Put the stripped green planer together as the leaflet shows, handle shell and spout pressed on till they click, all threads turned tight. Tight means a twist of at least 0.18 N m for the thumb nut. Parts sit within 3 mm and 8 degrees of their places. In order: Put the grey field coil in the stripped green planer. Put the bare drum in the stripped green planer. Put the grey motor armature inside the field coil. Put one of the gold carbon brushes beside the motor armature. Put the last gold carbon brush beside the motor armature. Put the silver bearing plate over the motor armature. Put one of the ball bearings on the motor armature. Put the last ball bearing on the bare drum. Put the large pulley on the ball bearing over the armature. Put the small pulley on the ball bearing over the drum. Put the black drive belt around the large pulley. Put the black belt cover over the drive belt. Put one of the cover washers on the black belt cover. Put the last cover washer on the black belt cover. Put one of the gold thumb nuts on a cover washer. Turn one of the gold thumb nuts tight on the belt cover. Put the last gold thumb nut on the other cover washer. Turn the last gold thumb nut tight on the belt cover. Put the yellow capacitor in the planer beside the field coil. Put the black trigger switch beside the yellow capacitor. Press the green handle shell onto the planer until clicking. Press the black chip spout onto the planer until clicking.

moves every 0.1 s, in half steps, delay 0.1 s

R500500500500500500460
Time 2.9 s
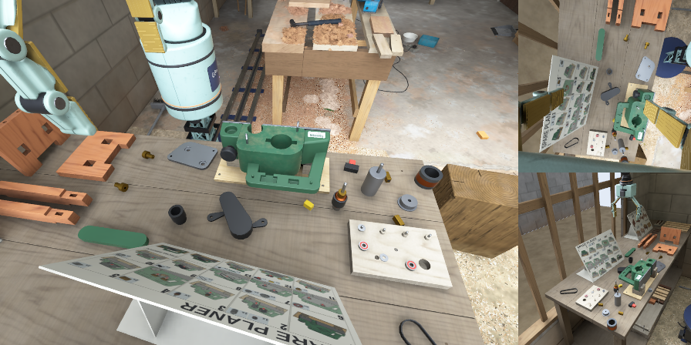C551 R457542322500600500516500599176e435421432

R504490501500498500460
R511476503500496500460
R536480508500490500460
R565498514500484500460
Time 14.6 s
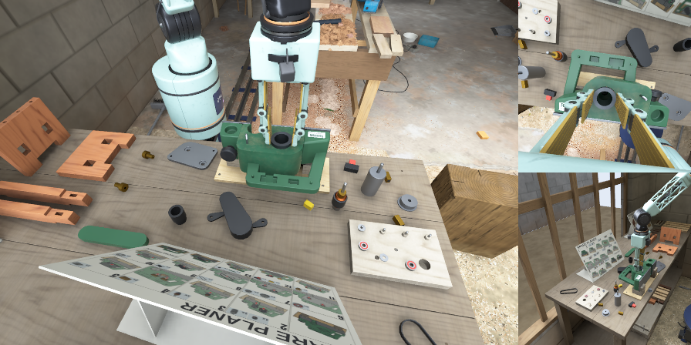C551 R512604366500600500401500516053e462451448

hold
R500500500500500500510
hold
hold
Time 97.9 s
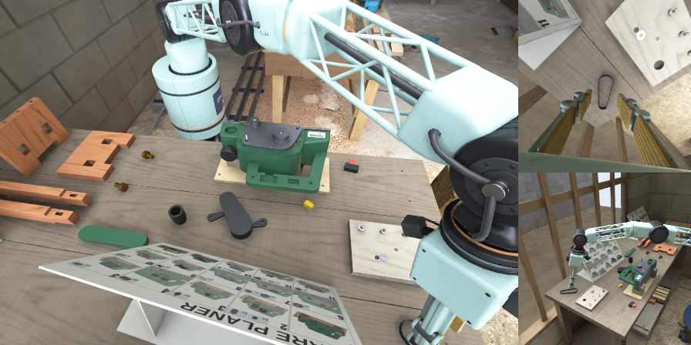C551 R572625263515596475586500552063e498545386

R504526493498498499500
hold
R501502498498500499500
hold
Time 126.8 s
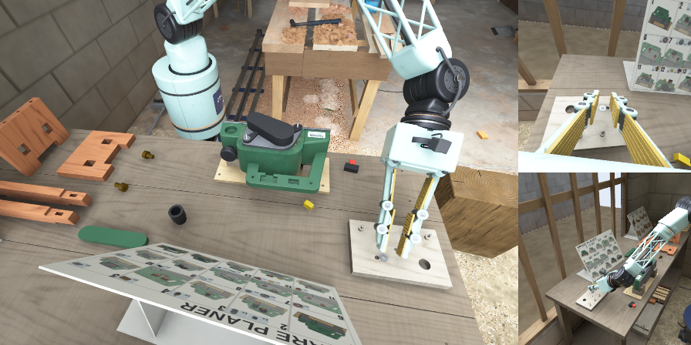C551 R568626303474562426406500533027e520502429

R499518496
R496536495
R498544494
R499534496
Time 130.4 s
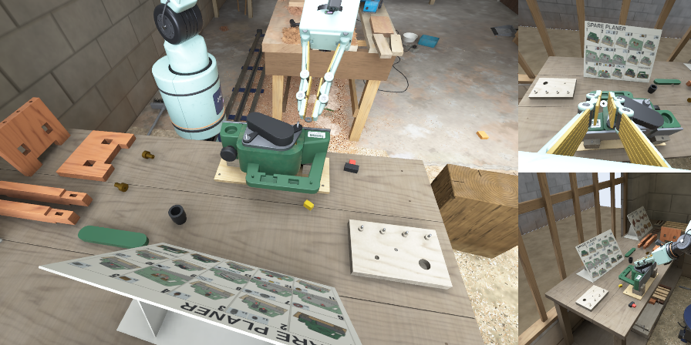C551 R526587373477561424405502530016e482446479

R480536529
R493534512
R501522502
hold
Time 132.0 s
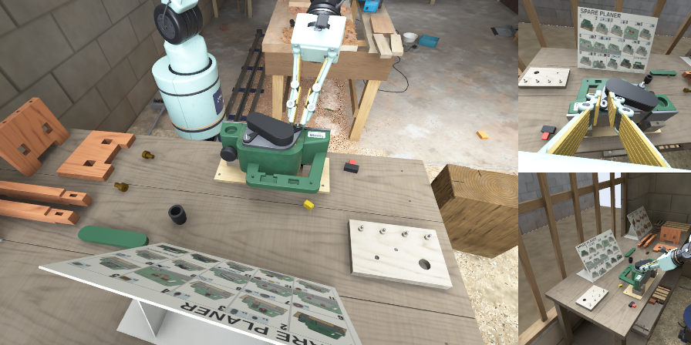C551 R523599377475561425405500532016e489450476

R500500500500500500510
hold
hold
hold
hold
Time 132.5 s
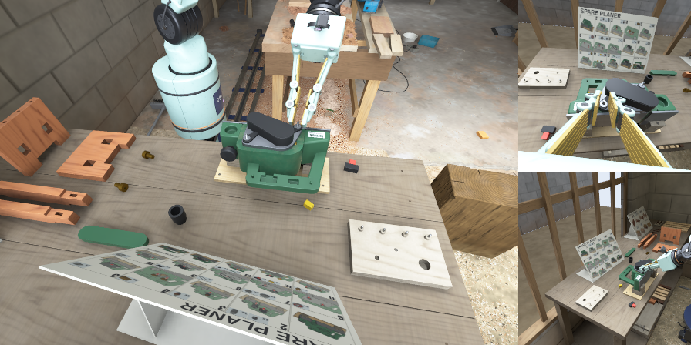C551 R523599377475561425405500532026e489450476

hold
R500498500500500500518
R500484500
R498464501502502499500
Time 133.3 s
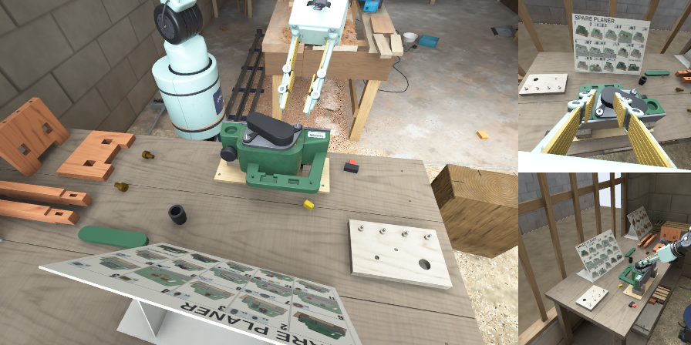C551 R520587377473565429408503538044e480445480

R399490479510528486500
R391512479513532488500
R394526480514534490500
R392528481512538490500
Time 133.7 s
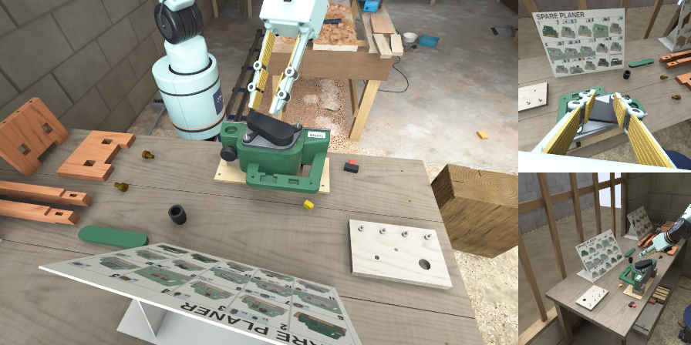C551 R497587372466575443419508559044e465440477

R394528480512540490500
R393530478512542492500
R391528479511544495500
R394528480510544497500
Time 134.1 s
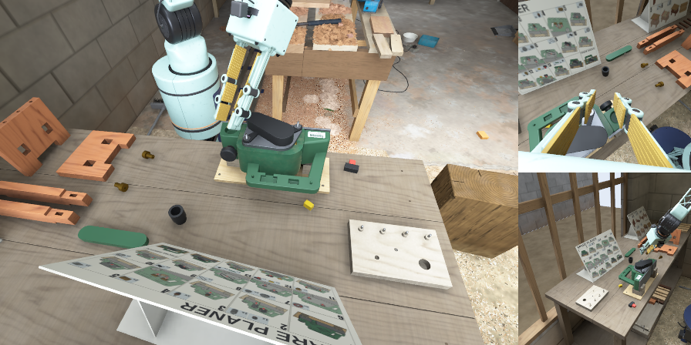C551 R478592368459581458437508577044e460440471

R394526480508546500500
R392528481509546501500
R393528478507546504500
R394528480506546506500
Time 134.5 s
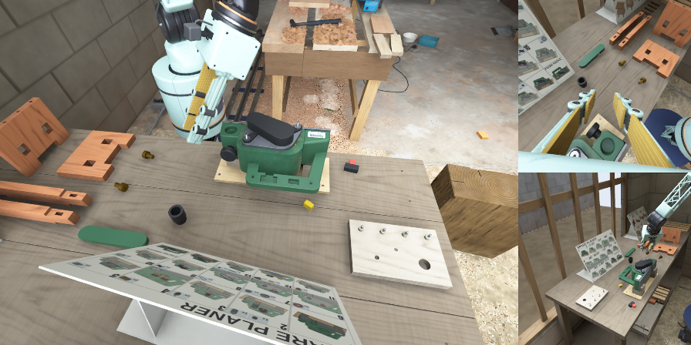C551 R453598364450584481468502595044e454445455

R394528480505544509500
R391528479504542511500
R391528479502540514500
R394528480503538516500
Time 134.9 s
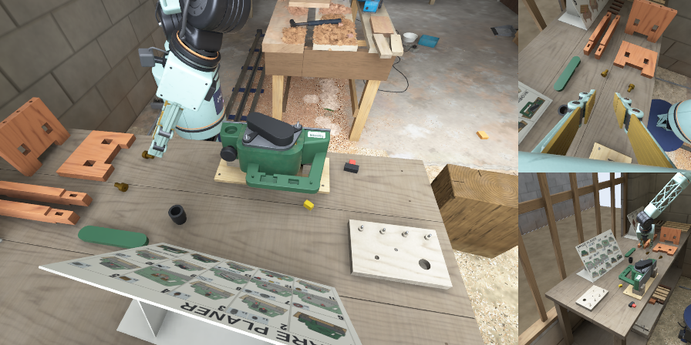C551 R434603360444583499495498600044e450450443

R394528480501536516500
R395530480501534516500
R400540480500530519500
R411552481500526519500
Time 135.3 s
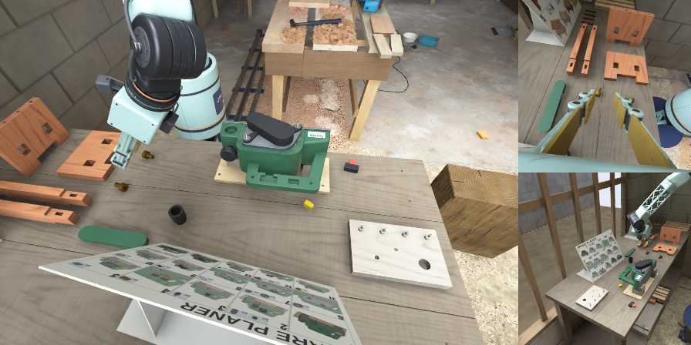C551 R412609356439578516521497598044e444459426

R437564486499520517500
R462566493498516513500
R486556496499508511500
R495540497
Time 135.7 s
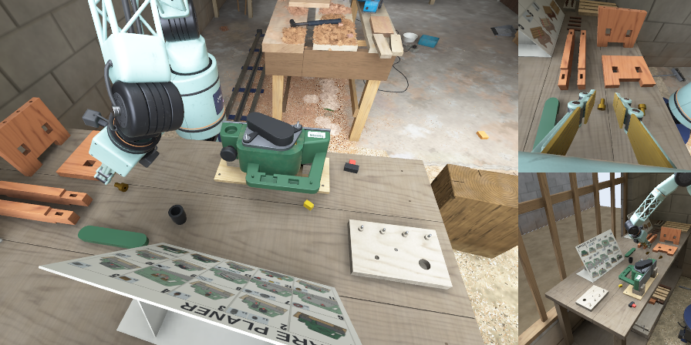C551 R400621354436572526537499593044e439471411

R502522499
hold
hold
hold
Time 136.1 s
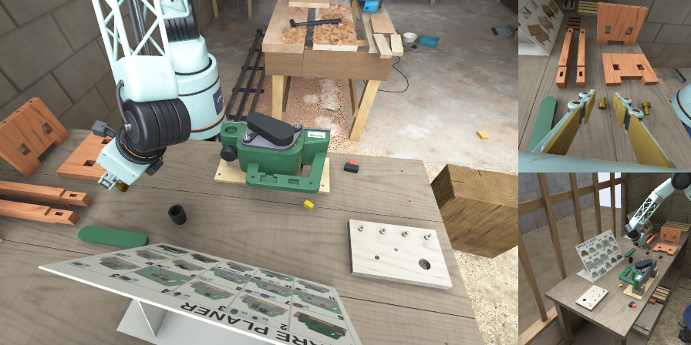C551 R400625354434570526536500593044e441476407

R496516501
R490532503
R490548503
R494550502
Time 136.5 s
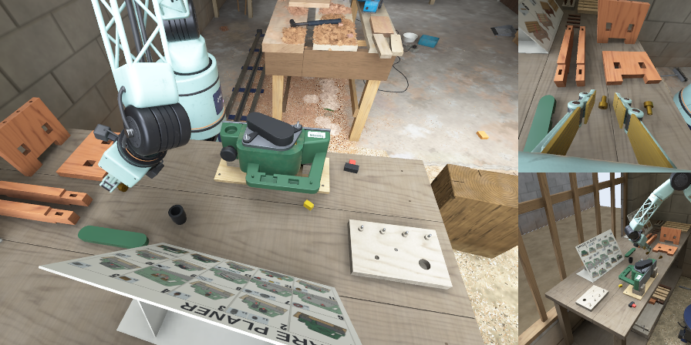C551 R399631354434570526536500593044e441478404

R500546500498498499500
R500534500
R501518502
hold
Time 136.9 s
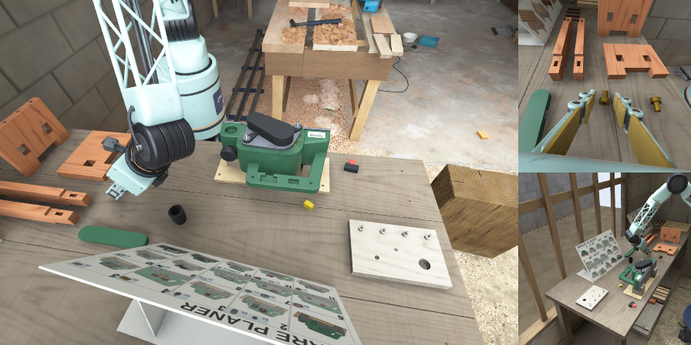C551 R399638354434571525536500593044e441482401

hold
R500498500500500500500
R500500500
hold
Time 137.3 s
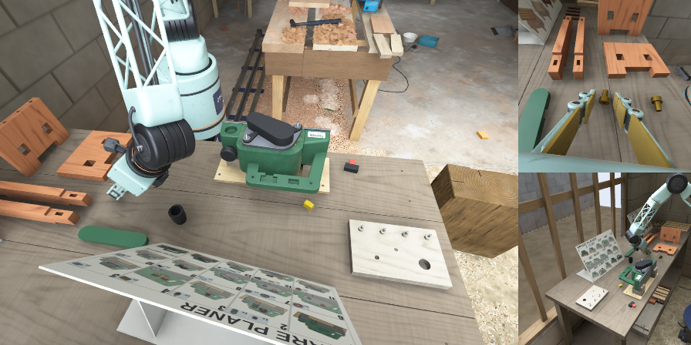C551 R399638354434571525535500594044e441482401

R500500500500500500460
R500500500500500500460
R500500500500500500460
R500500500500500500460
R500500500500500500469
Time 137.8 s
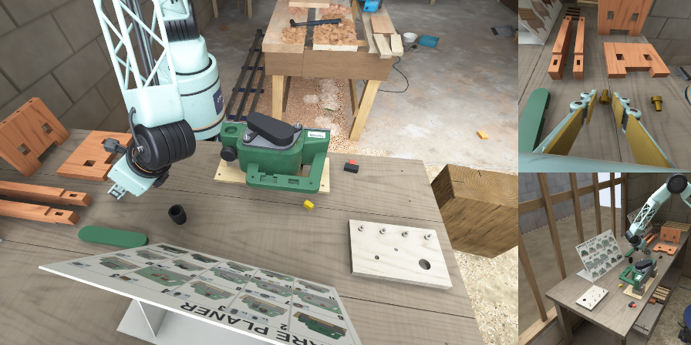C551 R399638354434571525535500594031e441482401

hold
R500496500
R500482500
R504464501501500498500
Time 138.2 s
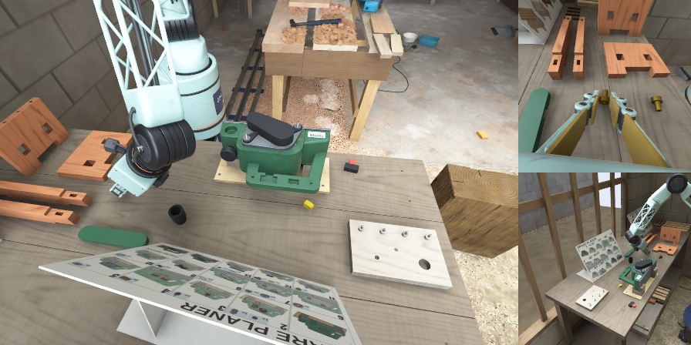C551 R399638354434571525535500594025e441481401

R523450501502498487500
R545442505505496475500
R571440507508492464500
R591444510511490455500
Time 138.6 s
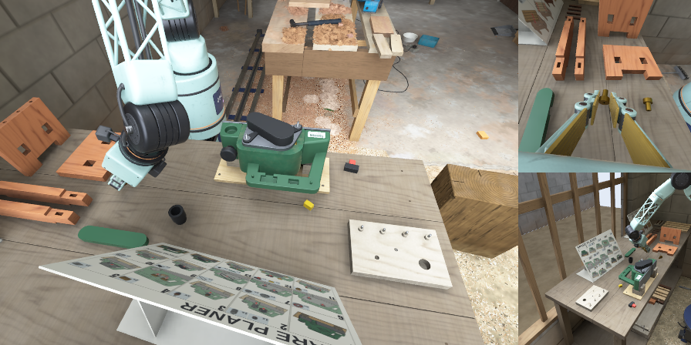C551 R405627355441577524532495594025e440471411

R602446511513488446500
R604448510511488440500
R603448508509486434500
R603448508508486431500
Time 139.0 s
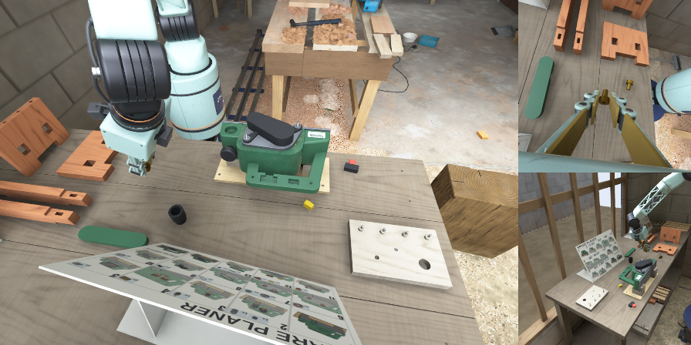C551 R425616357468591525518479596025e435460424

R605446510507484429500
R605446510503484428500
R605446510501482429500
R603444508497482430500
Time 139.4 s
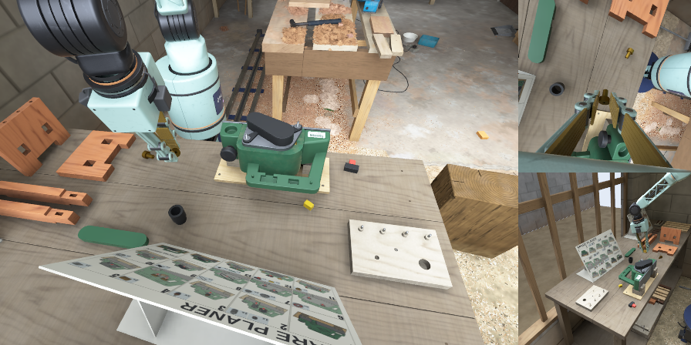C551 R447606359507596527494474596025e428454432

R605444508495484430500
R603444508494486433500
R604444510493488437500
R599450509493490444500
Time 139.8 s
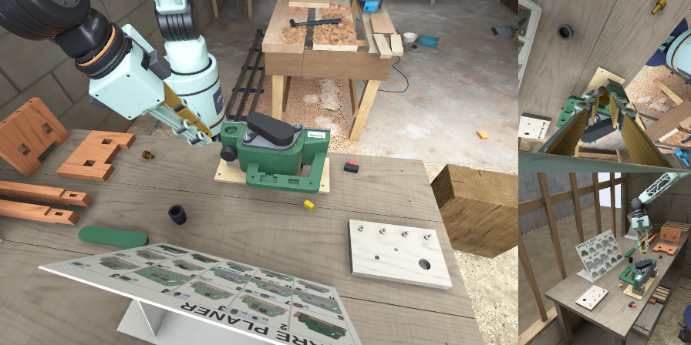C551 R468594361544586526472485595025e424451435

R588464507492492454500
R573484505495496464500
R545508503497498476500
R517524501
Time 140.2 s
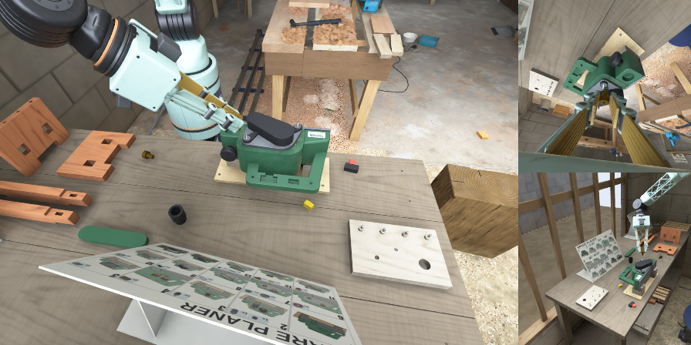C551 R483588363562574525465498594025e424452434

R502520501
hold
R500500500
hold
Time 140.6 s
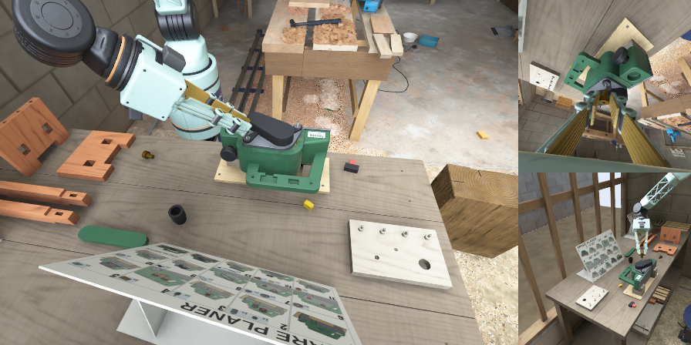C551 R486591363567570525465500594025e424454431

R500500500
R500506500
R498512501
R498514501
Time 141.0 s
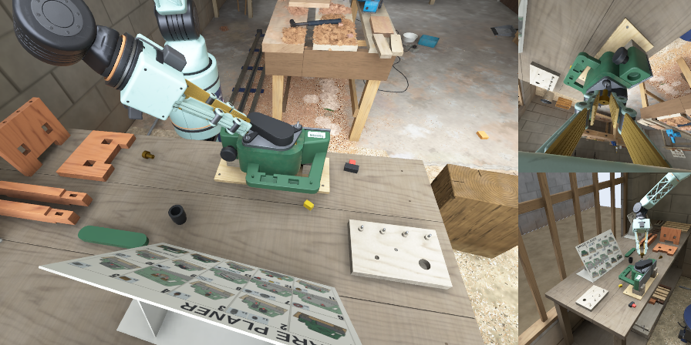C551 R486592363566571525465500594025e424454431

R498514501
R500516500
R500518500
R500510500
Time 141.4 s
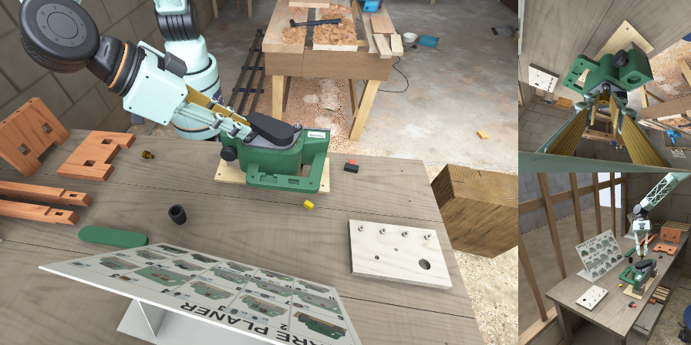C551 R485595363566571525465500594025e424455429

hold
hold
R498504501500500500510
hold
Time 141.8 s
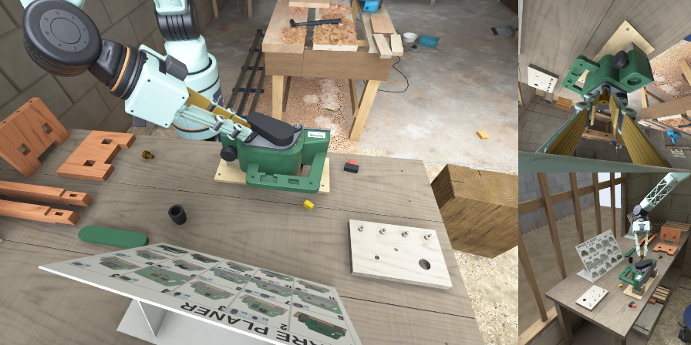C551 R485596363567570525465500594025e424456428

hold
hold
hold
hold
hold
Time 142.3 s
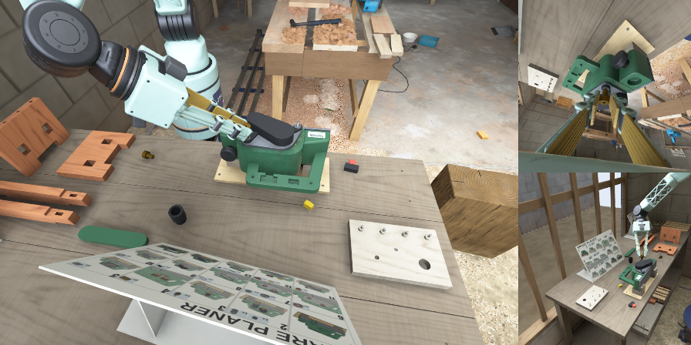C551 R485596363567570525465500594026e423456428

hold
R502490499
R500474500
R500458500497498503500
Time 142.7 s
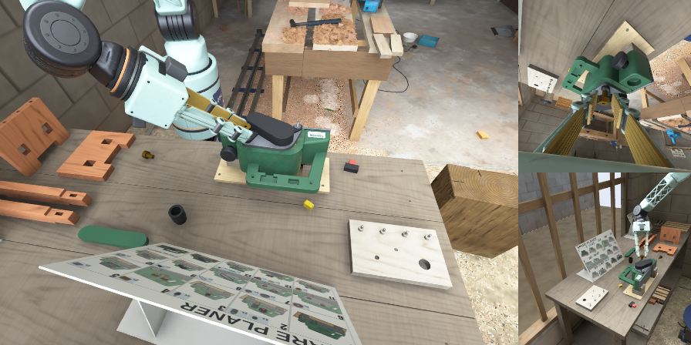C551 R485595363567570525465500594035e424455429

R500446500492494502500
R504454501481482506500
R505472503466466512500
R509490503457454517500
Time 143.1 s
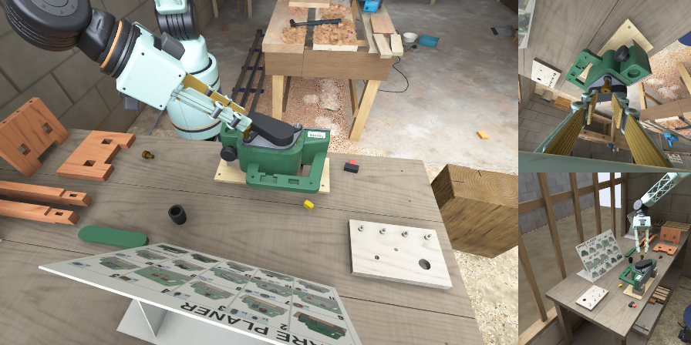C551 R485586363562575523457508590035e426449438

R509496501454450520500
R506498500456448522500
R507498502459446523500
R507500502461444524500
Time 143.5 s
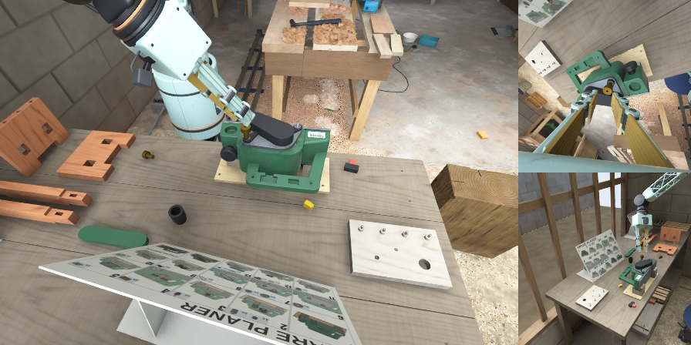C551 R487585364544588517426525563035e433445447

R507502504466442525500
R507502504469442528500
R509506501473442529500
R509506501476440530500
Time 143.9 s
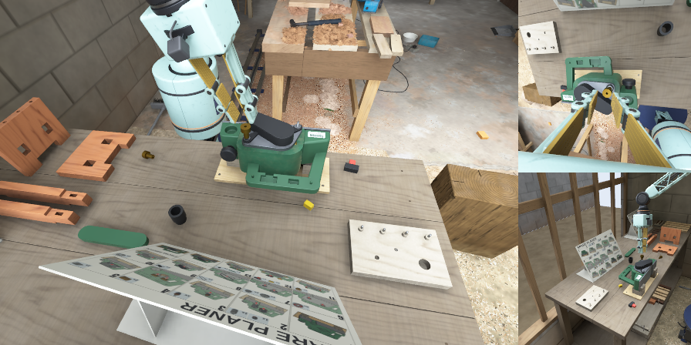C551 R488585364523597509405520522035e440443454

R505508503480440529500
R505510503485452526500
R502516501491470517500
R502516501497486509500
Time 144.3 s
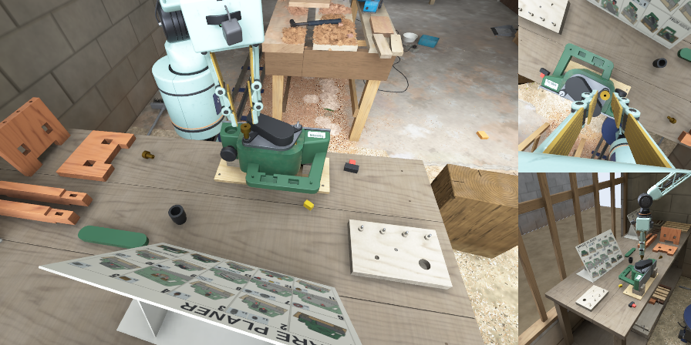C551 R489587365504600502401505486035e445442456

R501510502
hold
hold
hold
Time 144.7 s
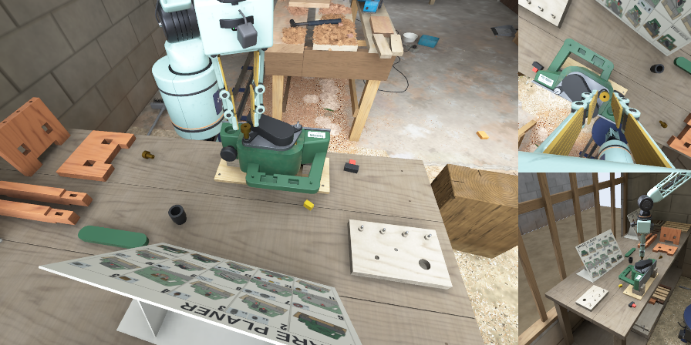C551 R490589365500600501402500480035e447443456

R500512500
R500520500
R500524500
R500518500498500501465
R500512500
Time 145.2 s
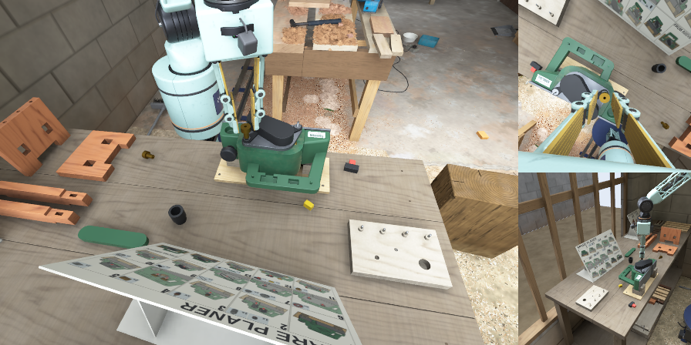C551 R490592365500600501402500480035e448444454

hold
hold
hold
hold
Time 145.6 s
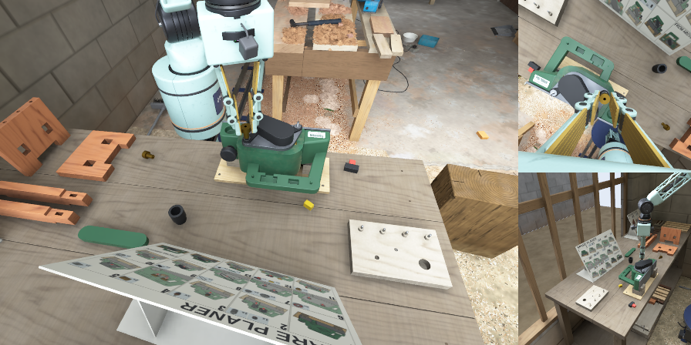C551 R490593365500600500402500480025e448444455

R500500500500504500500
R500500500500534500500
R500500500500566500500
R500500500499584498500
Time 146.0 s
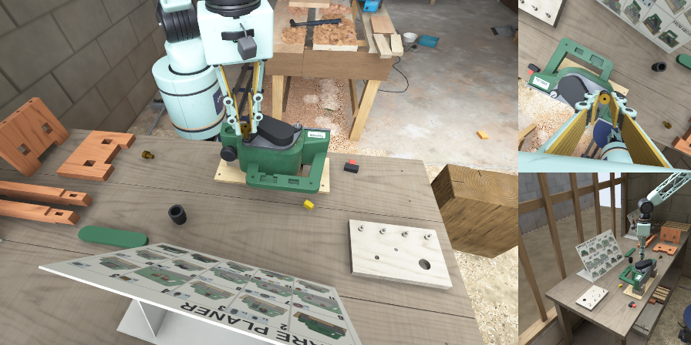C551 R490593365500600500400500496024e448444454

R500500500499586498500
R500500500500586500500
R500500500500586500500
R500500500500586500500
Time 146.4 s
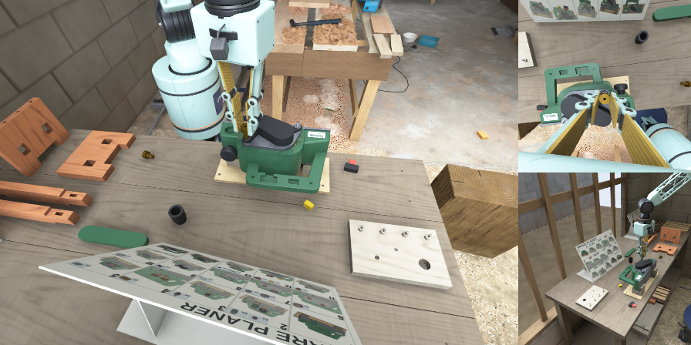C551 R490593365500600500412500547024e448444455

R500500500500586500500
R500500500500584500500
R500500500499584498500
R500500500500586500500
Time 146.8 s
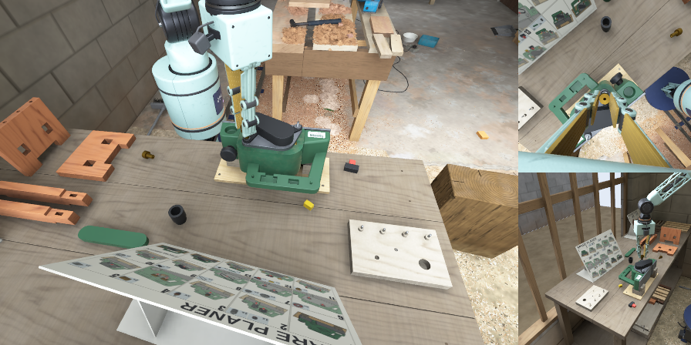C551 R490593365500600500463500593024e448444455

R500500500500586500500
R500500500500586500500
R500500500500586500500
R500500500500586500500
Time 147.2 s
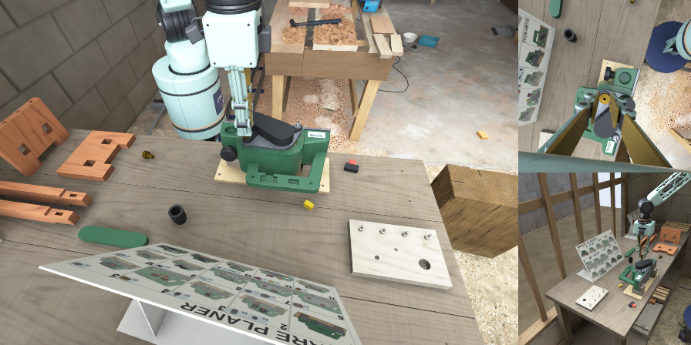C551 R490593365500600500524500597024e448444454

R500500500500586500500
R500500500499586498500
R500500500499584498500
R500500500500586500500
